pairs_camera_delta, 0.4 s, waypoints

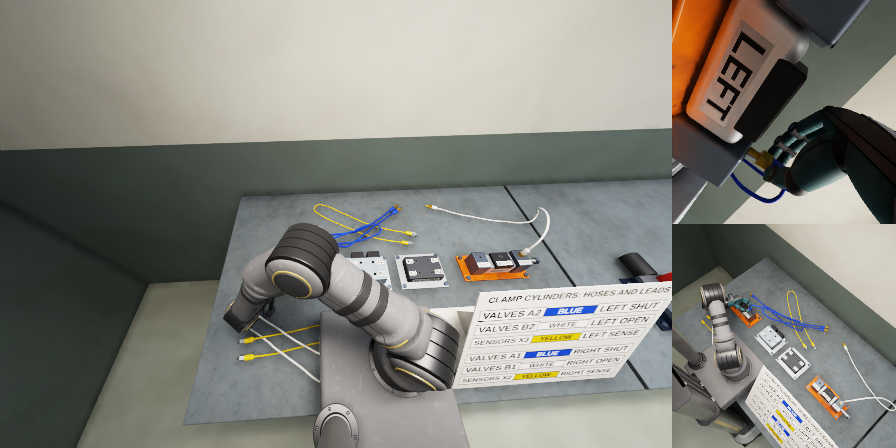R -83 110 657, 93 -15 34, -31 -79 52, 8, tips 12 27 104, 20 47 105, 6 48 105. Base. Camera 1543, 0 -59 -81

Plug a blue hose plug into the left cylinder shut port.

position x=+0 y=+7 z=+9 rotation rx=+0.0 ry=+0.0 rz=+0.0 grip=-8 thumb thumb_x=+4 thumb_y=+21 thumb_z=-8 index index_x=-2 index_y=-8 index_z=-3 middle middle_x=-2 middle_y=-12 middle_z=-7 | base forward=+0 left=+0 turn_left=+0.0
